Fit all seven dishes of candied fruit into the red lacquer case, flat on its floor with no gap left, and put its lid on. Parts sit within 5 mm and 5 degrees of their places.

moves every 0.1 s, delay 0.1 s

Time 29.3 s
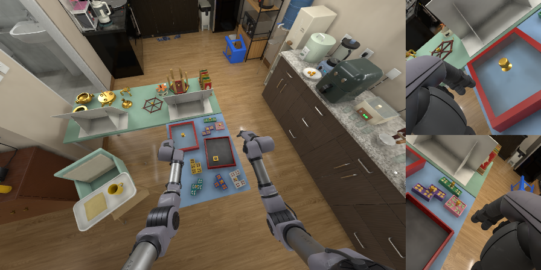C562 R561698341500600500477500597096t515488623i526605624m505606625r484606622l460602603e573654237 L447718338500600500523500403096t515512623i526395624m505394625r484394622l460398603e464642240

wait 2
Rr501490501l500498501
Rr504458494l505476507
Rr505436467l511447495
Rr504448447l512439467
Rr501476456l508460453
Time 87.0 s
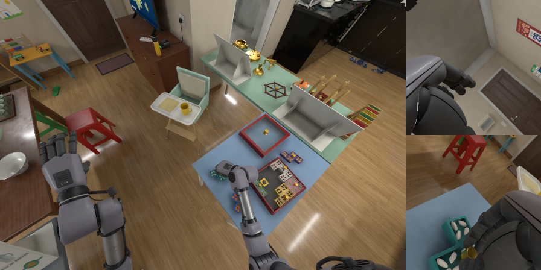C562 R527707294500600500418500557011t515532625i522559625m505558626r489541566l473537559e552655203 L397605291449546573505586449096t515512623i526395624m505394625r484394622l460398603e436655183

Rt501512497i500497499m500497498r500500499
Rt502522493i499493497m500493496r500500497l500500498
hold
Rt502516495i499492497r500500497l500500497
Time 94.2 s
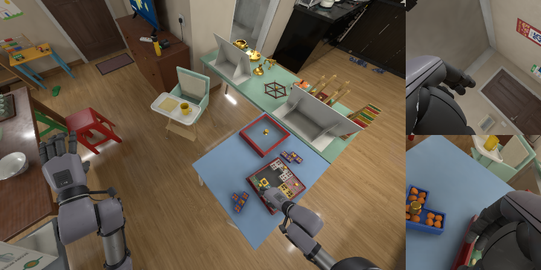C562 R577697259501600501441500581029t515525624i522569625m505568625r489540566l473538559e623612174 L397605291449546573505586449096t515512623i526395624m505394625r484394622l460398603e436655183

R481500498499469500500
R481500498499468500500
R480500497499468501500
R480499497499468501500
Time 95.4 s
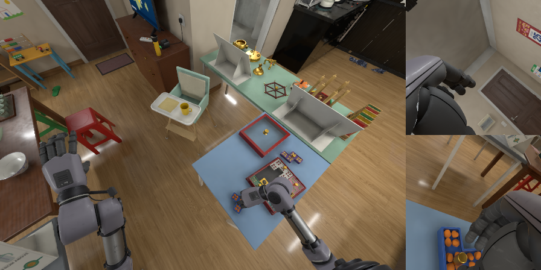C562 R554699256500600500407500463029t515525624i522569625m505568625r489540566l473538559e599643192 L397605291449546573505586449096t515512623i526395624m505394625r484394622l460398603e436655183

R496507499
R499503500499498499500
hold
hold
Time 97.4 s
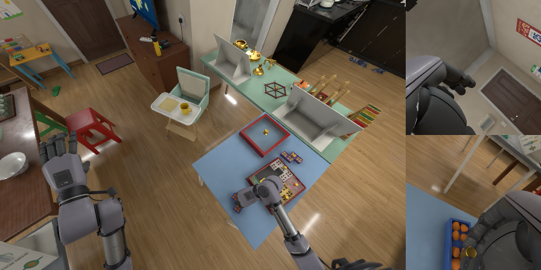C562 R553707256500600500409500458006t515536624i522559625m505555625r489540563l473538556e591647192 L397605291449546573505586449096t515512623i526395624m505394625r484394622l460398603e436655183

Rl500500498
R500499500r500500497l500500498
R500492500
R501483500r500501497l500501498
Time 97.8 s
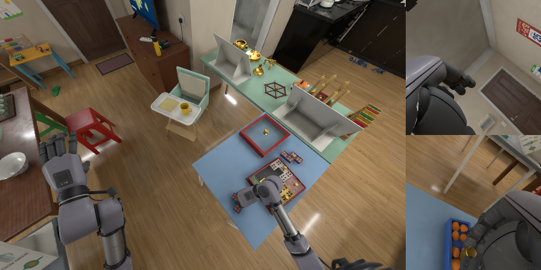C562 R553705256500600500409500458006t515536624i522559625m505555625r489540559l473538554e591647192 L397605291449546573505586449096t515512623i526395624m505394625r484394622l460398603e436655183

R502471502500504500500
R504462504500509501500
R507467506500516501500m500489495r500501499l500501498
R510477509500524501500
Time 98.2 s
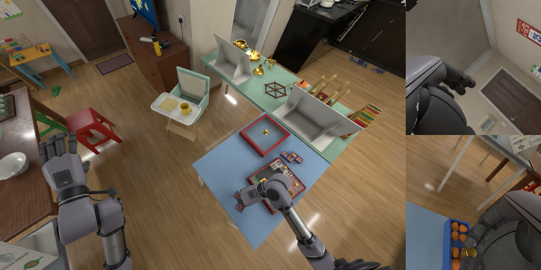C562 R555692258500600501405501470006t515536624i522559625m505555625r488541557l473539552e607639194 L397605291450546573505586449096t515512623i526395624m505394625r484394622l460398603e436655183

R511488511500529501500
R512496512500531501500r500501499l500501499
R513500513500532501500
R513500513501533501500
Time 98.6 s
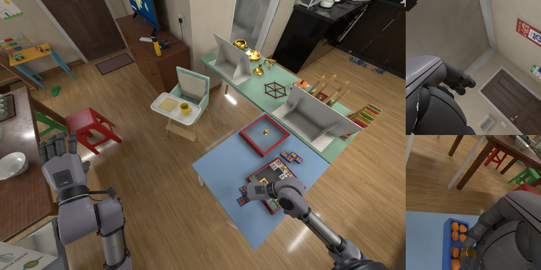C562 R560689263500600499401500513006t515536624i522559625m505555625r488542556l472540551e624624194 L397605291450546573505586449096t515512623i526395624m505394625r484394622l460398603e436655182

R513500513502533500500
R513500512501533500500
R513501513501533500500
R514501513502533500500
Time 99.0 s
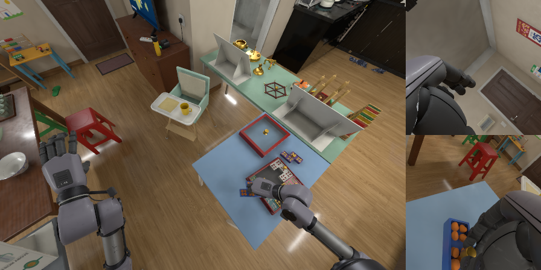C562 R565689268499600500418499557006t515536624i522559625m505555625r488543556l472540551e625620187 L397605291450546573505586449096t515512623i526395624m505394625r484394622l460398603e436654182

R513501512502532500500
R513500512501532499500
R513500513501533499500
R513500513501533499500
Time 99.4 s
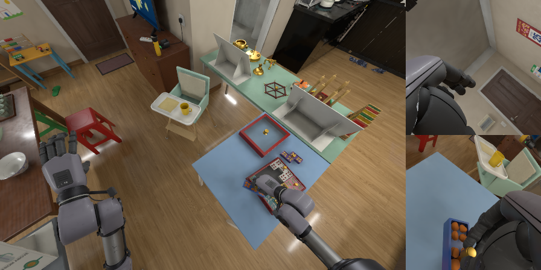C562 R571689273499600501453498588006t515536624i522559625m505555625r488543556l472540551e614626178 L397605291450546573505586449096t515512623i526395624m505394625r484394622l460398603e436655183

R513501512501532499500
R513500513501532499500
R513501513501533499500
R513501513500533498500
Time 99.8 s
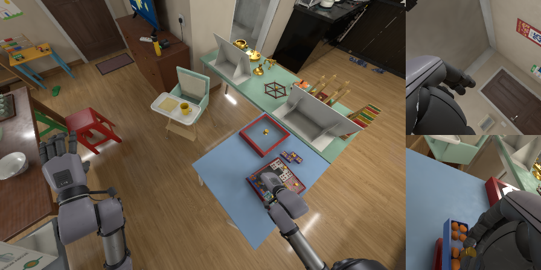C562 R576689279500600502498498600006t515536624i522559625m505555625r488543556l472540551e598636175 L397605291449546573505586449096t515512623i526395624m505394625r484394622l460398603e436655183

R513500513500533498500
R513500513500533498500
R513500513500533499500
R513500513500533499500
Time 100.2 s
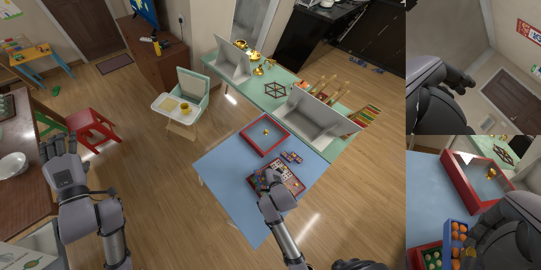C562 R582689284502600501544498590006t515536624i522559625m505555625r488543556l472540551e584645180 L397605291449546573505586449096t515512623i526395624m505394625r484394622l460398603e436655183

R512500513500533498500
R512501513500533498500
R512501513500532499500
R513500513500533499500
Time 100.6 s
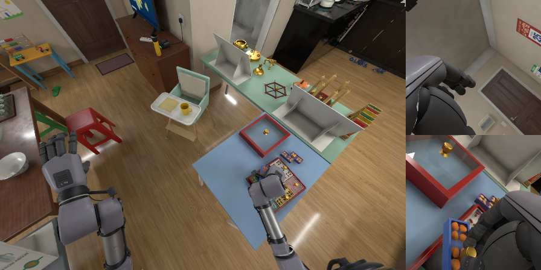C562 R587689289503600501579497561006t515536624i522559625m505555625r488543556l472540551e576652193 L397605291449546573505586449096t515512623i526395624m505394625r484394622l460398603e436655183

R514499514499534498500
R512500513499532498500
R511505511499528499500
R509511509499523499500
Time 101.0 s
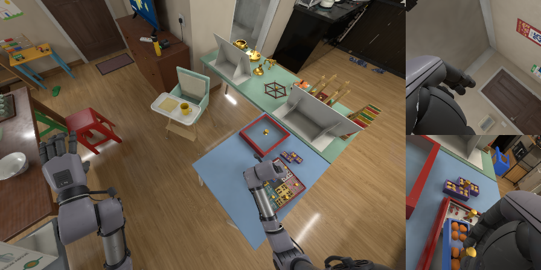C562 R592690294504600499598497519006t515536624i522559625m505555625r488543556l472540551e573655209 L397605291449546573505586449096t515512623i526395624m505394625r484394622l460398603e436655183

R506515506499515499500
R502514503500507500500
R501509500500502500500
hold
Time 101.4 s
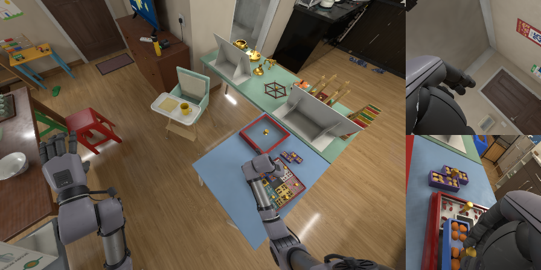C561 R593696298504600498600496504006t515536624i522559625m505555625r488543556l472540551e571656216 L396606295450546573505586449096t515512623i526395624m505394625r484394622l460398603e434655186

R500500501
hold
hold
R500502499499500500500
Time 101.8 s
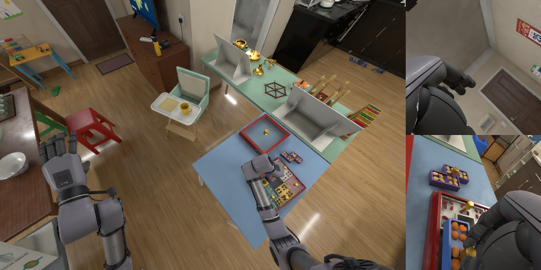C562 R594696296504600498600496505006t515536624i522559625m505555625r488543556l472540551e573655214 L397605291449546573505586449096t515512623i526395624m505394625r484394622l460398603e436655183

R499504499498500501500
R499504500498500501500
R500503500
R500503500
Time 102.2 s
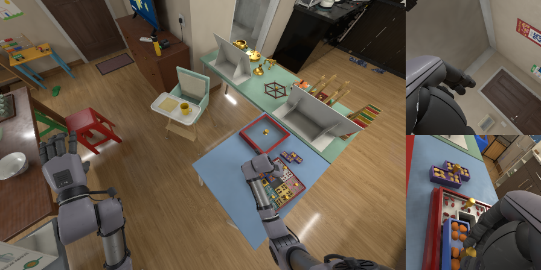C562 R594697296503600496600497505006t515536624i522559625m505555625r488543556l472540551e573655215 L397605291449546573505586449096t515512623i526395624m505394625r484394622l460398603e436655183

R500504499
R500503500
R500502501
R500502502
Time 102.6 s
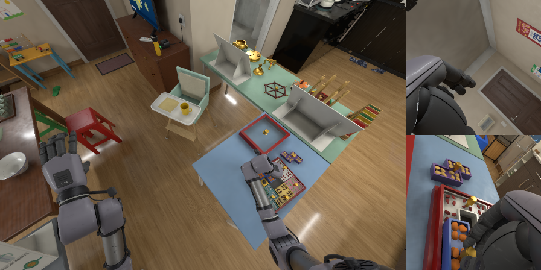C562 R594699296503600496600497505006t515536624i522559625m505555625r488543556l472540551e572655215 L397605291449546573505586449096t515512623i526395624m505394625r484394622l460398603e436655183

R499504501
R499505500
R500506499
R500506500
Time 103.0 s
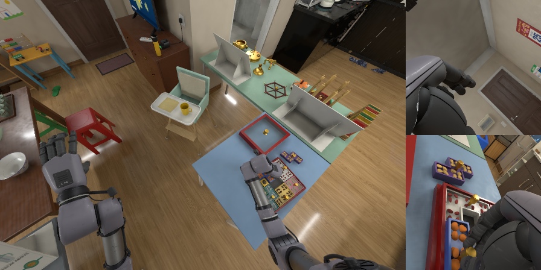C562 R593701296503600496600497505006t515536624i522559625m505555625r488543556l472540551e572656215 L397605291449546573505586449096t515512623i526395624m505394625r484394622l460398603e436655183

R500506500
R499505500t503522491i499486494
R499505500
R499505500
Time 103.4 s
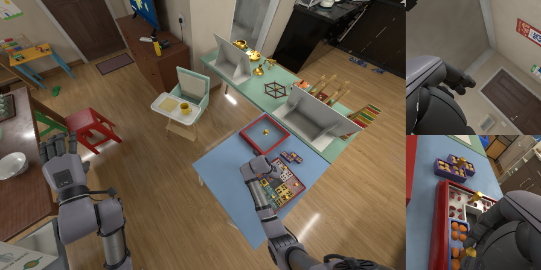C562 R593703296503600496600497505006t515536624i522559625m505555625r488543556l472540551e571656215 L397605291449546573505586449096t515512623i526395624m505394625r484394622l460398603e436655183

R499504501
R499503501
hold
R500499501
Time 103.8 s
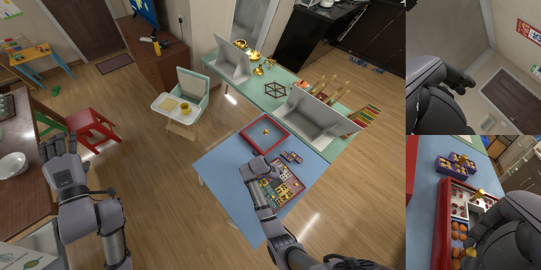C562 R593705296503600496600497505006t515536624i522559625m505555625r488543556l472540551e571656215 L397605291449546573505586449096t515512623i526395624m505394625r484394622l460398603e436655183

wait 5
Rt503521492i499487495
R499501500t501510497i500494498m500495498
Rt500499500i500501500m500500501
R500500501m500501500
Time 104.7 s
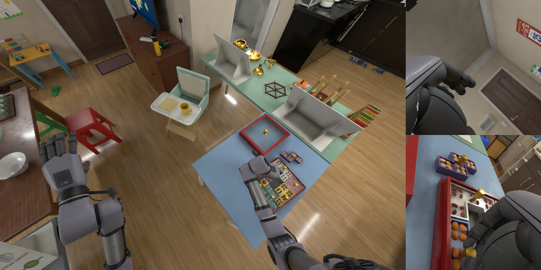C562 R593705296503600496600497505007t515536624i522560625m505555625r488543556l472540551e571656215 L397605291449546573505586449096t515512623i526395624m505394625r484394622l460398603e436655183

R500498501
R499492501t500499500i500501500m500501499
R500485501500499500500m500501500
R503482502500496500500t500495500i500505500m500506500r500500501l500500501
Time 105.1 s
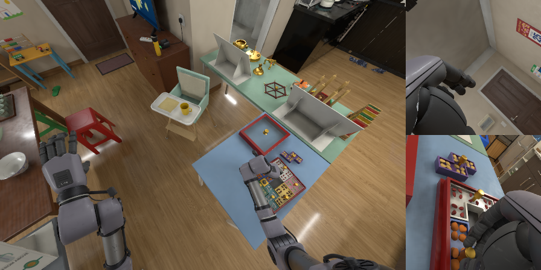C562 R593702296503600496600497505011t515534624i522562625m505557626r488543556l472540551e571656215 L397605291449546573505586449096t515512623i526395624m505394625r484394622l460398603e436655183

R507483503500493500500t500492500i501509500m500513499r500499505l500499504
R515489507500485500500t500492500m500511499r500497506
R523496511500477500500i500504500m500507500r500498507l500499504
R528500513500473501500r500499505l500499504
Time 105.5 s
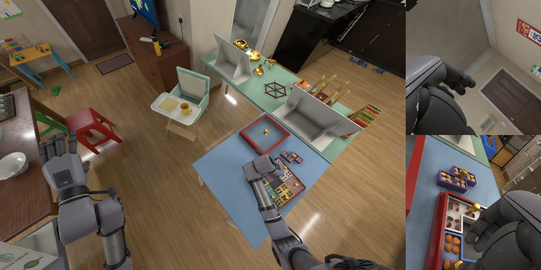C562 R597697298503600496598497521028t515526624i523570625m505569625r489540561l473539554e580654212 L397605291450546573505586449096t515512623i526395624m505394625r484394622l460398603e436655183

R529500514501470501500i500499500r500500504l500499504
R530499515501469501500l500499504
R530500515501470501500m500499500
R530500515501470501500
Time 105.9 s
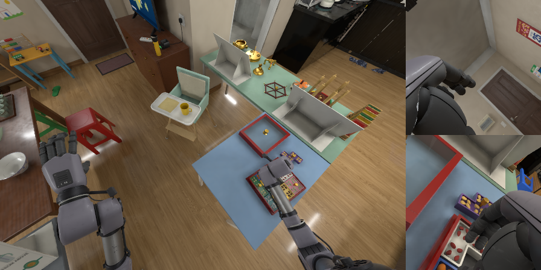C562 R609697304504600498580498560029t515525624i522569625m505570625r489540566l473538559e603645208 L397605291450546573505586449096t515512623i526395624m505394625r484394622l460398603e436654182

R530499515501470501500
R530499515500469502500
R530500515500469502500
R530500515500470502500
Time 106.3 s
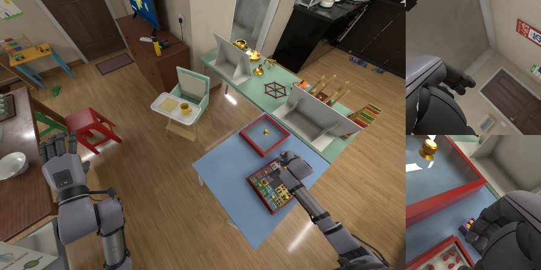C562 R622697311503600499546500589029t515525624i522569625m505569625r489540566l473538560e625628211 L397605291450546573505586449096t515512623i526395624m505394625r484394622l460398603e436654182

R530500514500470502500
R530500515500471501500
R529499514501473501500
R526501513501475501500
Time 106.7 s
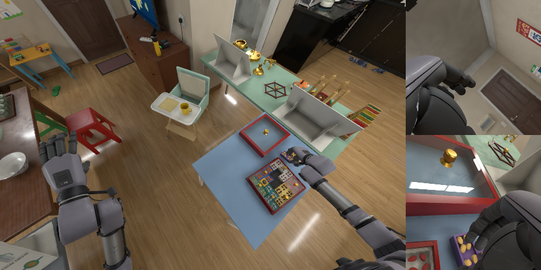C562 R634697317501600499505501600029t515525624i522569625m505569625r489540566l473538560e634615219 L397605291450546573505586449096t515512623i526395624m505394625r484394622l460398603e436655183

R525503512500477500500
R521505511499480500500
R513507508500485501500
R508509505500489501500
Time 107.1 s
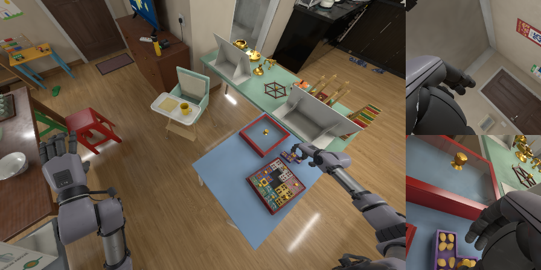C562 R643699322500600500474500597029t515525624i522569625m505569625r489540566l473538560e633615229 L397605291449546573505586449096t515512623i526395624m505394625r484394622l460398603e436655183

R503507502500494500500
hold
hold
hold
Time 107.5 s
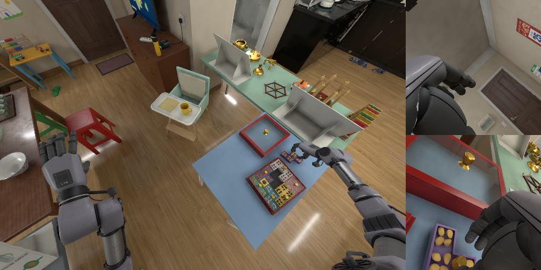C562 R645701322500600500467500594029t515525624i522569625m505569625r489540566l473538560e631617231 L397605291449546573505586449096t515512623i526395624m505394625r484394622l460398603e436655183

R501505499t500501500i500498500m500498500
R501510499t500504500i500496500m500495500
R499513499
R499514500t500504500i500496500m500495500
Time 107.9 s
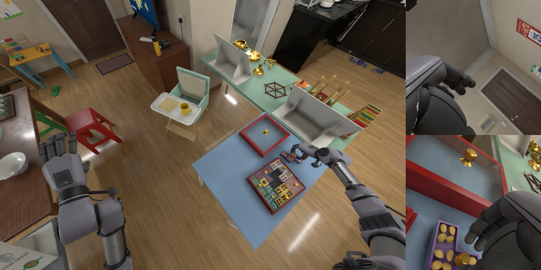C562 R645704322500600500467500594023t515528624i522566625m505565625r489540566l473538560e629620232 L397605291449546573505586449096t515512623i526395624m505394625r484394622l460398603e436655183

R500509500t500503500i500496500m500495500
R500503500t500503500i500496500m500495500
Rt500503500i500496500m500495500
Rt500503500i500496500m500495500
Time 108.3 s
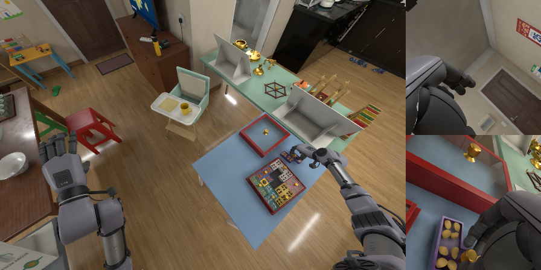C562 R645707322500600500467500594014t515531624i522561625m505559625r489540566l473538560e627621233 L397605291449546573505586449096t515512623i526395624m505394625r484394622l460398603e436655183

Rt500504500i500496500m500495500
Rt500499500i500495500m500499500
Ri500495500
Ri500497500
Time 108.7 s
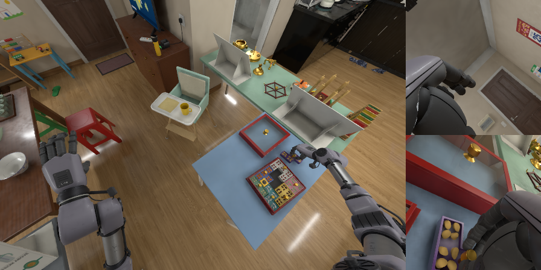C562 R645706322500600500467500594011t515531624i521557626m505557626r489540566l473538560e627621233 L397605291449546573505586449096t515512623i526395624m505394625r484394622l460398603e436655183

Rt501511498i500497499m500494498r500500499l500500499
Rt502518495i500495497m500491496r500500497l500500497
Rt502515496i500496498m500493497
Rt502516495i500494497m500492496r500500497
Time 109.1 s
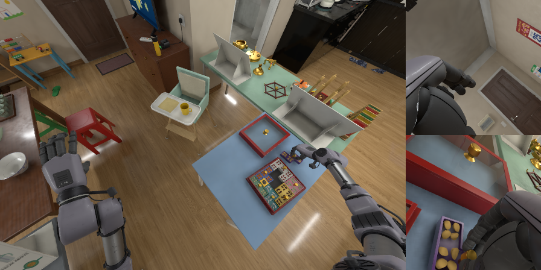C562 R645707322500600500467500594008t515533624i521557625m505556625r489540564l473538557e627621233 L397605291449546573505586449096t515512623i526395624m505394625r484394622l460398603e436655183

Rt502518494i499492497m500491496r500500497l500500498
R500499500l500500498
R501492500r500500497l500500498
R501483500r500501497l500500498
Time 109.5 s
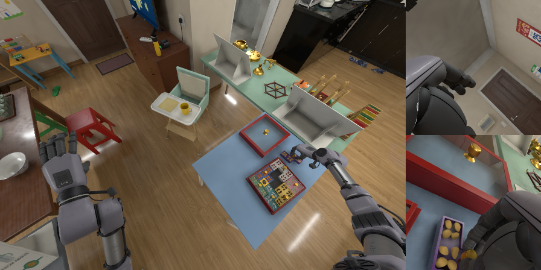C562 R645706322500600500467500594007t515534624i521557625m505556626r489540560l473538555e628621233 L397605291449546573505586449096t515512623i526395624m505394625r484394622l460398603e436655183

R500471498500504499500
R497463495500508499500t502518494i499491497m500490495r500501498l500501498
R492470491500512500500t502520492i499490496m500489494r500501498l500501498
R489481490500514501500t502523491i499489495m500488493
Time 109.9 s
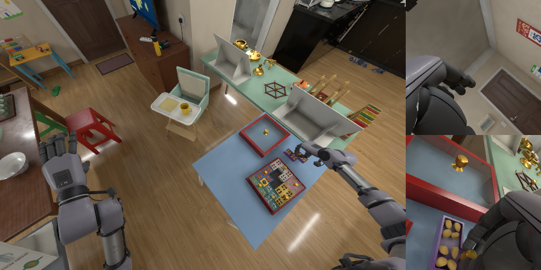C562 R644693320502600500477501597007t515534624i521556625m505556626r488541557l473539553e638606226 L397605291450546573505586449096t515512623i526395624m505394625r484394622l460398603e436654182

R487489489500516501500t502524490i499488495m500487493r500501499l500501498
R486492489501517501500r500501499
R485496488501518501500l500501499
R484499486501520501500
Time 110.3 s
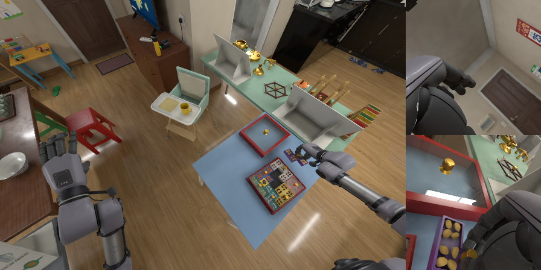C562 R638689315501600500501500600006t515535624i521556625m505556625r488543556l472540551e642599221 L397605291450546573505586449096t515512623i526395624m505394625r484394622l460398603e436655182

R483500485501523501500
R481500482501527501500
R479499480501531500500
R478499479501532500500
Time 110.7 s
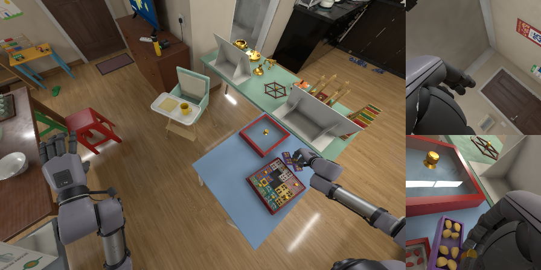C562 R630689308501600501538499593006t515535624i521556625m505556626r488543556l472540551e640602214 L397605291449546573505586449096t515512623i526395624m505394625r484394622l460398603e436655183

R476499479500533500500
R476500478500532500500
R476500479500531500500
R477501479499532500500
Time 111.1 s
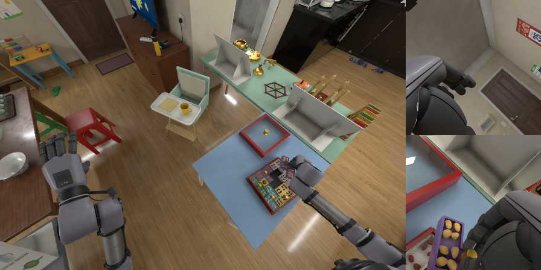C562 R620689299501600502576498566006t515535624i521556625m505556626r488543556l472540551e626625204 L397605291449546573505586449096t515512623i526395624m505394625r484394622l460398603e436655183

R477501479499532500500
R478501480499530499500
R481503483499525499500
R486509488499518500500
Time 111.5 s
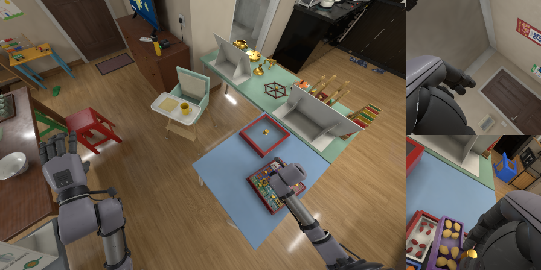C562 R612689290503600501596497528006t515535624i521556625m505556626r488543556l472540551e604643202 L397605291449546573505586449096t515512623i526395624m505394625r484394622l460398603e436655183

R492514493499511500500
R497515498
R499513500
R500507500500500500500
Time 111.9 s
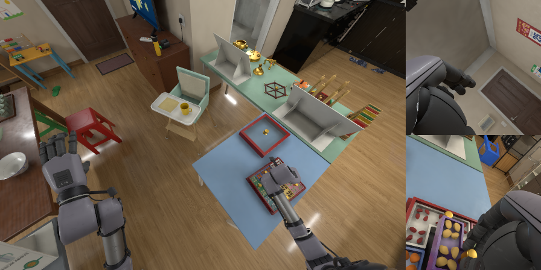C562 R610695288503600500598497518006t515535624i521556625m505556626r488543556l472540551e596647202 L397605291449546573505586449096t515512623i526395624m505394625r484394622l460398603e436655183

hold
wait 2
R500500501
R500502501499498499500t502522491m500486492
R500504501498497498500
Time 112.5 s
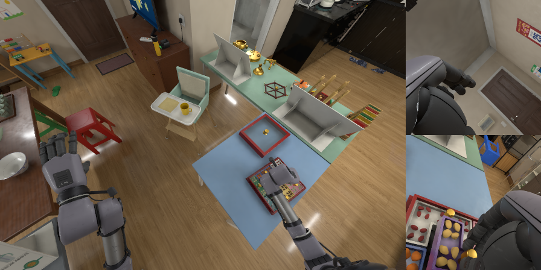C562 R610696288503600500598497518006t515535624i521556625m505556626r488543556l472540551e596648202 L397605291449546573505586449096t515512623i526395624m505394625r484394622l460398603e436655183

R500505500
R500503501499499499500
R500503500
R500504500
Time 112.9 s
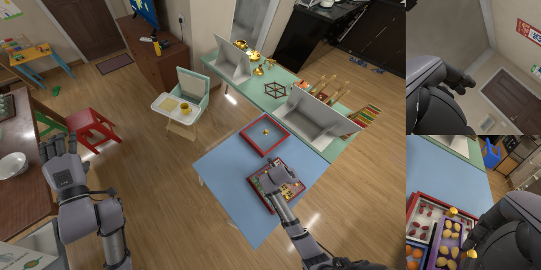C562 R610697289505600498598496521006t515534624i521556625m505556625r488543556l472540551e594649203 L397605291449546573505586449096t515512623i526395624m505394625r484394622l460398603e436655183

R500505499
R500505500
R500506500
R500506500
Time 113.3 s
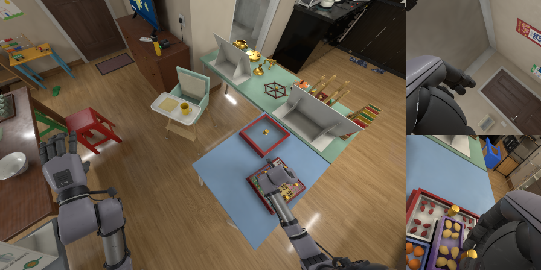C562 R610700288505600498598496521006t515534624i521556625m505556625r488543556l472540551e593649202 L397605291449546573505586449096t515512623i526395624m505394625r484394622l460398603e436655183

R500505500
R500505500
R500505500
R500505500
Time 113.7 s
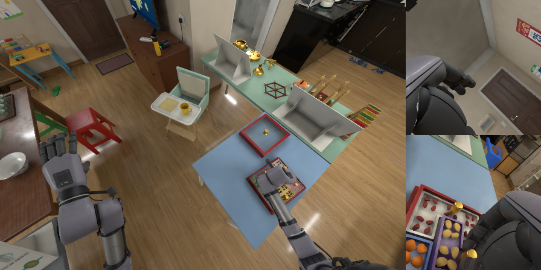C562 R610702288505600498598496521006t515534624i521556625m505556625r488543556l472540551e592649202 L397605291449546573505586449096t515512623i526395624m505394625r484394622l460398603e436655183

R501505500
R501505500
hold
hold
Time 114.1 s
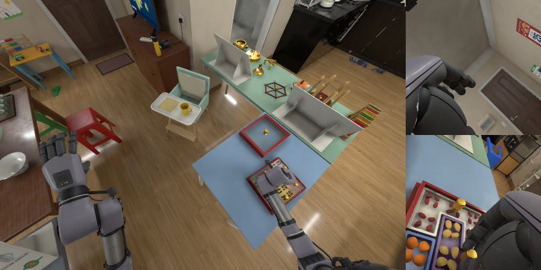C562 R610705288505600498598496521006t515534624i521556625m505556625r488543556l472540551e591650202 L397605291449546573505586449096t515512623i526395624m505394625r484394622l460398603e436655183

Rt501521492i499489496
R499501500t500511497i500495498m500493497
Rt500499500i500500499m500499500
Ri500501500m500501500
R500498500
R500491500t500499500i500501500m500501499
R500482502t500499500i500501500m500501500
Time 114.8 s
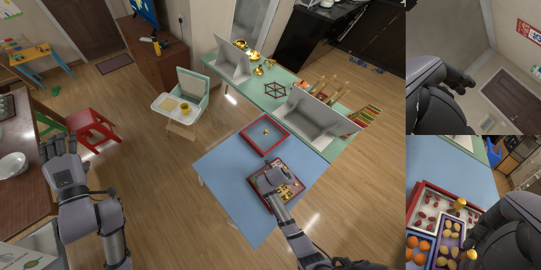C562 R610704288505600498598496521011t515532624i521559625m505558626r488543556l472540551e592649202 L397605291449546573505586449096t515512623i526395624m505394625r484394622l460398603e436655183

R500472509500499500500t500495500i501505500m500506500r500500501l500500501
R500469520500498501500t500492500i501509500m500511500r500499505l500499504
R499477538500497501500t500489500i501511500m500513499r500497506l501498505
R499490553500496501500t500491500i501510500m500511499r500497507l501498506
